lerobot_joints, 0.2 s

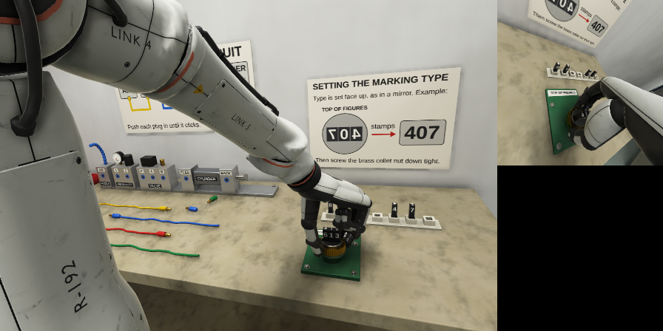R joints 18 -6 130 -50 34 56, 509 -205 932, 1 -1 -100, 64 -77 1, 49, tips 22 31 177, 34 102 178, 9 102 178, -15 61 80, -31 59 72. Torso joints 445. Base. Camera -80 -171 1331, 92 20 -33, 18 -98 -11
{"j1.pos": 18.4, "j2.pos": -5.9, "j3.pos": 130.2, "j4.pos": -50.1, "j5.pos": 33.8, "j6.pos": 55.6, "grip.pos": 36, "thumb_x.pos": 22.3, "thumb_y.pos": 31.2, "thumb_z.pos": 176.6, "index_x.pos": 34.2, "index_y.pos": 101.9, "index_z.pos": 178.0, "middle_x.pos": 8.6, "middle_y.pos": 101.8, "middle_z.pos": 177.8, "ring_x.pos": -14.5, "ring_y.pos": 60.9, "ring_z.pos": 79.5, "little_x.pos": -31.3, "little_y.pos": 59.4, "little_z.pos": 72.2, "t1.pos": 444.8, "forward.pos": 0.0, "left.pos": 0.0, "turn_left.pos": 0.0}

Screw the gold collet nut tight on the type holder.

{"j1.pos": 13.4, "j2.pos": -2.2, "j3.pos": 126.2, "j4.pos": -60.1, "j5.pos": 49.4, "j6.pos": 73.1, "grip.pos": 25, "thumb_x.pos": 22.4, "thumb_y.pos": 63.2, "thumb_z.pos": 167.6, "index_x.pos": 31.8, "index_y.pos": 86.1, "index_z.pos": 174.4, "middle_x.pos": 7.9, "middle_y.pos": 86.8, "middle_z.pos": 172.8, "ring_x.pos": -14.8, "ring_y.pos": 61.3, "ring_z.pos": 79.2, "little_x.pos": -30.7, "little_y.pos": 59.3, "little_z.pos": 72.1, "t1.pos": 444.9, "forward.pos": 0.0, "left.pos": 0.0, "turn_left.pos": 0.0}
